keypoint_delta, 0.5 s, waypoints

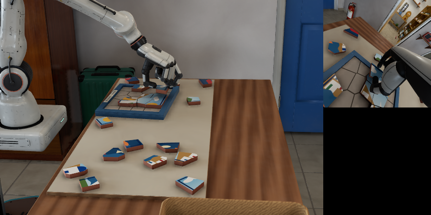R -17 628 1778, 0 100 -1, 100 0 -10, 23, tips 24 36 155, 24 96 157, 9 64 89, -15 60 80, -31 60 72. Base. Camera 697, -1 37 93, 100 3 0

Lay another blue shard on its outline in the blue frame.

R510508539516500500486500502t501515495i502487494m500499500r500500500l501499501 B500500500
